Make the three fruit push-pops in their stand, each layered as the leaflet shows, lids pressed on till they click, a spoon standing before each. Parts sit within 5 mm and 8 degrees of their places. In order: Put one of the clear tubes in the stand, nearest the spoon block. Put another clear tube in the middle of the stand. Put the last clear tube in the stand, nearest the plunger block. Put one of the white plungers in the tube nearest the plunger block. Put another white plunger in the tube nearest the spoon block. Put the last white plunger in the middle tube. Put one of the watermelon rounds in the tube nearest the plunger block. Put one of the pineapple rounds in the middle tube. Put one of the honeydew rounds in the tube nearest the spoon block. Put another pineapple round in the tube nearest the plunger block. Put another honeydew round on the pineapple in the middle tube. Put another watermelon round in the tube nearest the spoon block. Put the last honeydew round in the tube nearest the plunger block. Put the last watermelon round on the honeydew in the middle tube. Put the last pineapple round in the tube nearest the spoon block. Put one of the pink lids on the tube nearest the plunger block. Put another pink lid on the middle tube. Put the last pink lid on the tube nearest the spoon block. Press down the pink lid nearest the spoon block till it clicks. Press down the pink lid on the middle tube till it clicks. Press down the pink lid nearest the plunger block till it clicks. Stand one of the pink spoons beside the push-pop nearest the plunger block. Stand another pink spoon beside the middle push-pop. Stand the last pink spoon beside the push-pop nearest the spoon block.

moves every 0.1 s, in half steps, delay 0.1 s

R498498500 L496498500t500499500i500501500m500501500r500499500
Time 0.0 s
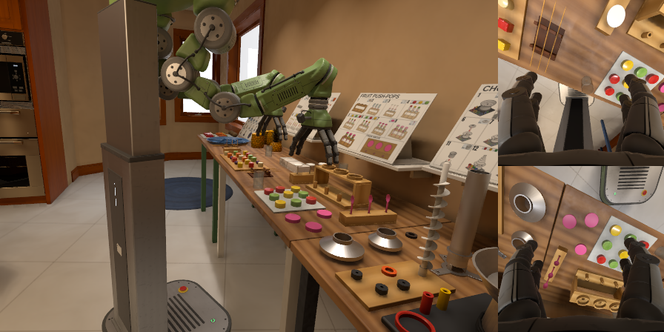C515 R554546474500600500433500574126t518426647i518574647m482574647r482426647e482511480 L529546585500600500567500425126t518574647i518426647m482426647r482574647e455499566

R509498491500502500500 L496498500500490500500t500494500i500506500m500506500r500494500
R524498476500508500500 L498500500500476500500t500488500i500512500m500512500r500488500
R541498455500514500500e545492489 L498500500500466498500t500489500i500511500m500511500r500489500
R553498436500518498500e555486482 L498498500500462498500t500491500i500511500m500511500r500489500
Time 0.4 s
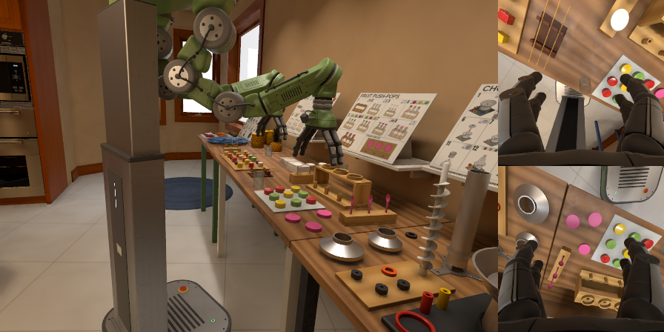C515 R557546470499600500436499577126t518426647i518574647m482574647r482426647e485511479 L529546585500600500575500434113t518564647i518436647m482436647r482564647e455499566

R550498420500522498500e554486476 L498498500500464500500t500494500i500511500m500511500r500489500
R537496408498524498500e546486471 L498498500500464500500t500495500i500511500m500511500r500489500
R513496403498526498500e528488470 L496498500500464500500t500495500i500511500m500511500r500489500
R489496401498528498500 L494500502500464500500t500493500i500511500m500511500r500489500
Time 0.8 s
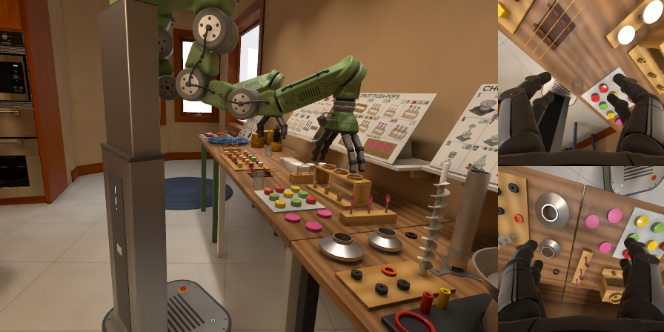C515 R568546453499600501450499586126t518426647i518574647m482574647r482426647e496507474 L529546585500600500591500458091t518556647i518449647m482449647r482551647e455501566

R469496401498530498500 L494498502500464500500t500492500i500511500m500511500r500489500
R457496407498530498500 L496498500500464500500t500492500i500510500m500510500r500490500
R451498410498528500500 L498498500500462500500t500491500i500505500m500505500r500495500
R446498414498528500500 L498500500500464500500t500491500i500504500m500504500r500496500
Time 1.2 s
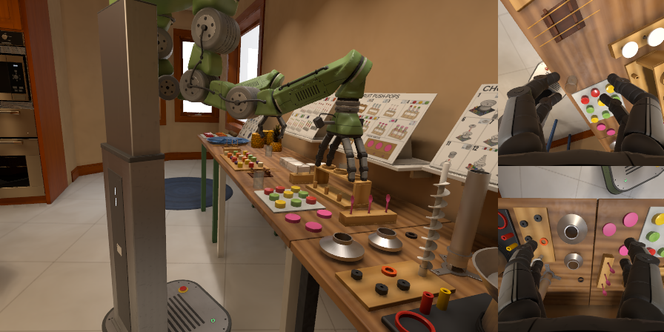C515 R561546431500600501470499595126t518426647i518574647m482574647r482426647e497507467 L529546585500600500599500484069t518546647i518461647m482461647r482539647e456502567

R440498415498530500500 L498498500500464500500t500492500
R436498419498530500500 L498498500500464500500t500497500i500509499m500509499r500491499
R433498427500528502500 L496498502500464500500t500489498i500521496m500521496r500479496
R433498433500526502500 L496498502500464500500t500496499i500504499m500504499r500496499
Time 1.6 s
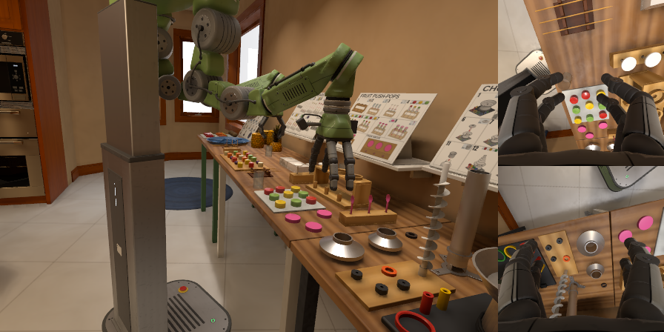C515 R548546413501600501492500600126t518426647i518574647m482574647r482426647e493507462 L529546585500600500599500512054t518538647i518468646m482468646r482532646e456503567

R444498448498520500500 L496500500500464500500t500501500i500492501m500492501r500508501
R461498465498514500500 L498500500500464500500t500504501
R477500482 L498498500500464500500
L498498502500464500500
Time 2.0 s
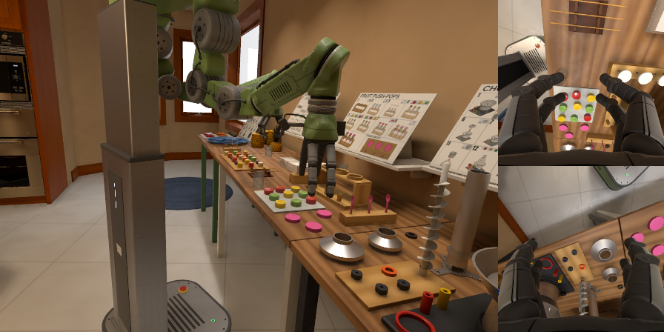C515 R538546403501600501506499600126t518426647i518574647m482574647r482426647e490507459 L529546585500600500592500539054t518536647i518466647m482466647r482534647e457505567

L498500500500464498500
L498500500500462498500
R498498500500502500500 L496498500500464500500
L496498500500464500500
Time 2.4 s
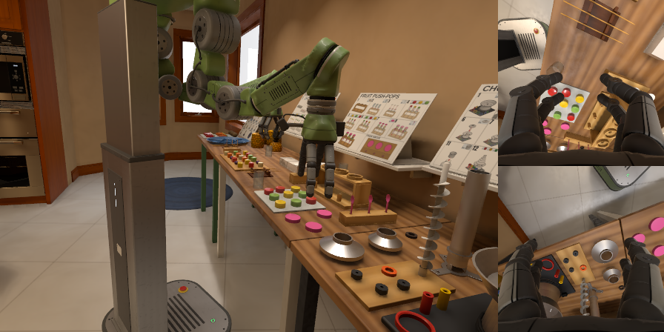C515 R538546403500600500506500600126t518426647i518574647m482574647r482426647e490507459 L529546585500600500577499563056t518536647i518464647m482464647r482536647e457506567

R496498500500500500500 L496498500498464500500
R496498502 L496498500498464500500e504498500
L498498502500464500500
L498500502500464500500
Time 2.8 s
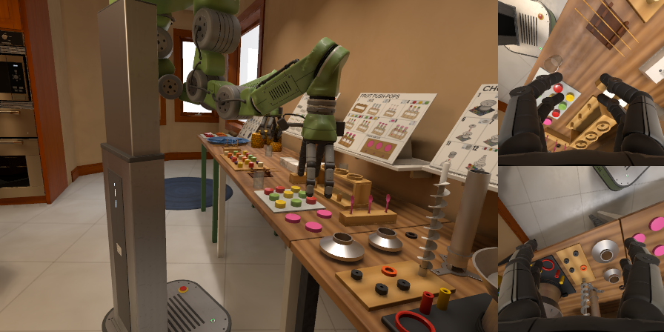C515 R538546403500600500506500600126t518426647i518574647m482574647r482426647e490507459 L529546585500600500557500582056t518536647i518464647m482464647r482536647e457507567

L496500500500464500500
R498498500 L496498500500464500500
L498498500500464500500
L498498500500462500500
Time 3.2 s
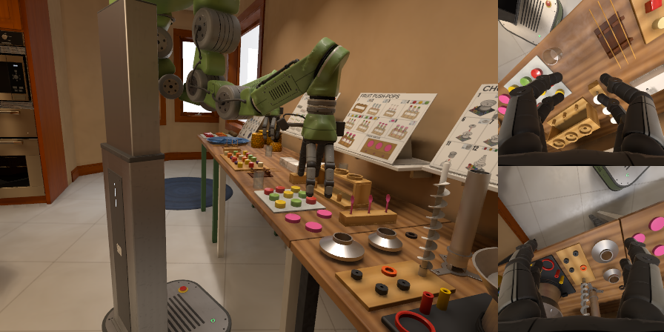C515 R538546403500600500506500600126t518426647i518574647m482574647r482426647e490507459 L529546585500600500532500595056t518536647i518464647m482464647r482536647e457508567

L496498500500462500500
L496498500500464500500
L498498500500464500500
L498498500500464500500
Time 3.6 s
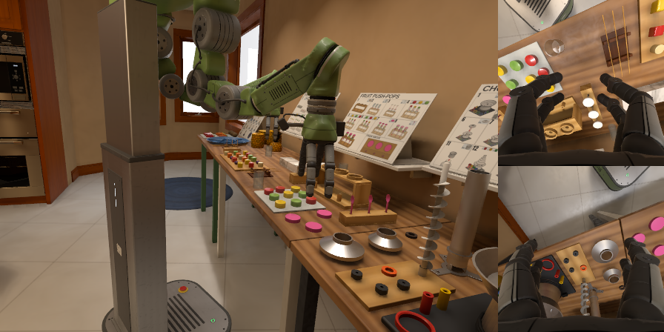C515 R538546403500600500506500600126t518426647i518574647m482574647r482426647e490507459 L529546585500600500501500600056t518536647i518464647m482464647r482536647e458509567

L496500500500464500500
L496500502500464500500
L496500502500474500500
L498498500
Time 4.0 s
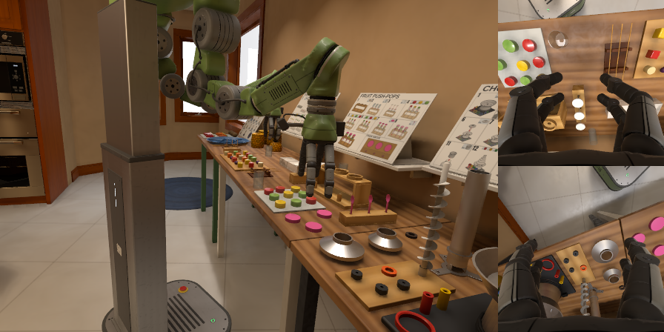C515 R538546403500600500506500600126t518426647i518574647m482574647r482426647e490507459 L529547585500600500478500597056t518536647i518464647m482464647r482536647e458510567

L498498500500498498500
hold
L496498500500500500500
hold
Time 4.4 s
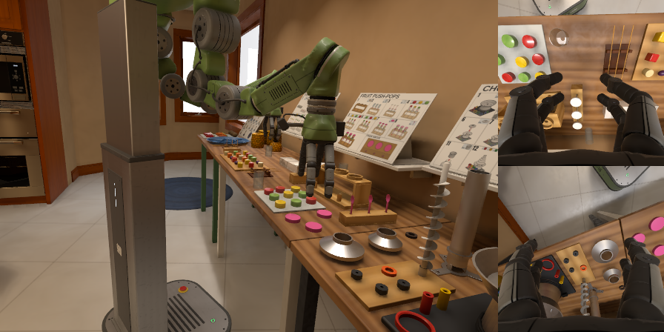C515 R538546403500600500506500600126t518426647i518574647m482574647r482426647e490507459 L529546585500600500475500597056t518536647i518464647m482464647r482536647e458511567

hold
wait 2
R494496500 L494498502
hold
hold
